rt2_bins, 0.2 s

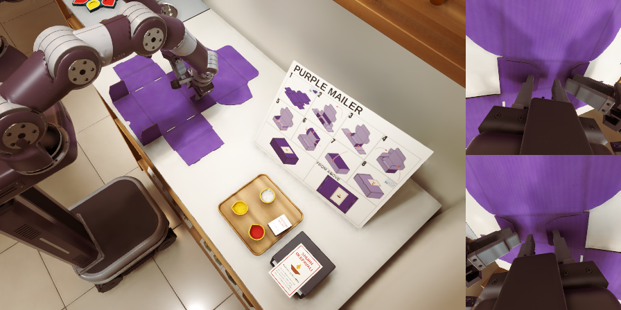R 534 -47 32, -1 42 -91, -2 -91 -42, 39. L 539 40 33, 0 -44 -90, -2 -90 44, 39. Base. Camera 168 -734 917, 30 39 -87, 78 -62 -1

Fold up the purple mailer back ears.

0 130 125 143 121 129 130 146 130 134 143 135 128 130 146 128 128 128
